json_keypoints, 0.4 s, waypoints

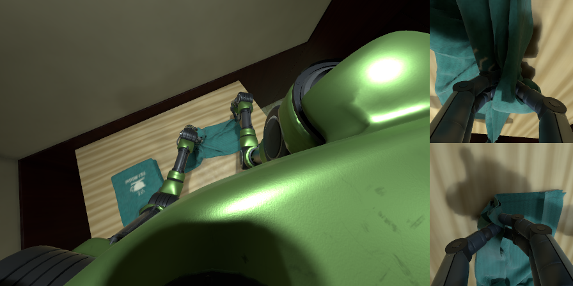R 449 -436 96, -22 1 -98, -97 6 22, 0, tips 0 -8 144, 12 4 146, -12 5 146. L 471 -135 84, -2 -27 -96, 100 -4 -1, 5, tips 0 18 144, 12 -5 147, -12 -4 146. Base. Camera 82 -30 975, 31 -19 -93, -52 -85 0
{"right": {"points": [475.3, -437.9, 213.1, 458.5, -436.7, 93.8, 439.0, -435.6, 98.3], "thumb": [0.0, -8.1, 143.9], "index": [11.5, 4.4, 145.6], "middle": [-11.5, 4.8, 145.7]}, "left": {"points": [473.8, -103.0, 199.5, 483.9, -135.9, 83.8, 458.4, -134.9, 84.1], "thumb": [0.0, 18.3, 144.3], "index": [11.5, -4.7, 147.3], "middle": [-11.5, -3.8, 146.2]}, "base": [0.0, 0.0, 0.000]}

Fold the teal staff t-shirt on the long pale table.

{"right": {"points": [479.2, -428.8, 216.5, 462.4, -427.6, 97.2, 442.9, -426.4, 101.7], "thumb": [0.0, 18.0, 127.5], "index": [11.5, -16.2, 134.0], "middle": [-11.5, -16.1, 133.8]}, "left": {"points": [460.4, -90.5, 201.3, 468.6, -124.5, 86.1, 448.7, -123.1, 86.0], "thumb": [0.0, -8.9, 130.4], "index": [11.5, 18.7, 133.9], "middle": [-11.5, 18.1, 133.5]}, "base": [0.0, 0.2, 0.000]}
